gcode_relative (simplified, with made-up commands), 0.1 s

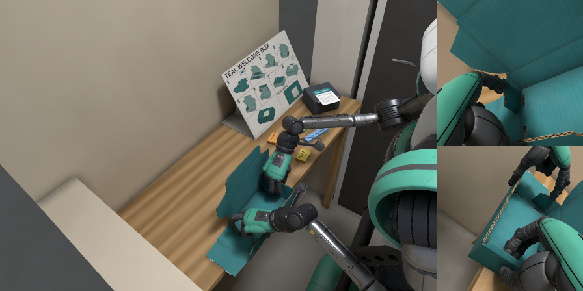R 385 -5 41, -1 -2 -100, 7 100 -2, 9, tips 16 37 122, 23 61 124, 7 61 124, -10 41 58, -21 40 52. L 385 183 50, 20 3 -98, -96 -20 -20, 94, tips 17 0 126, 23 -108 123, 7 -109 124, -10 -40 66, -21 -39 60. Base. Camera 108 590 910, 47 -54 -70, -82 -55 -13

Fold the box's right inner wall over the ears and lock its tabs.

T1 G91 G1 X0.1 Y-0.7 Z0.0 A-0.5 B0.3 C0.0 S0.5
T2 G91 G1 X0.0 Y0.0 Z0.0 A0.0 B0.0 C0.0 S78.7
